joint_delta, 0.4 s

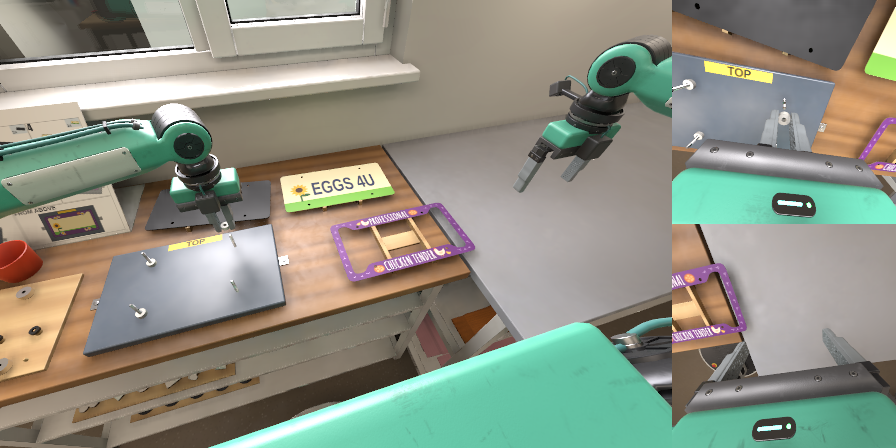R joints 18 100 -12 110 101 -92 18, 429 -551 174, 0 0 -100, 0 -100 0, 110. L joints 93 32 -92 104 92 -89 72, 561 97 99, 1 0 -100, 0 -100 0, 16. Torso joints 516. Base. Head -16 48. Camera 130 -23 525, 64 -18 -75, -28 -96 0

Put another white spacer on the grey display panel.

L480498491496479515499494 B500500500 E500500
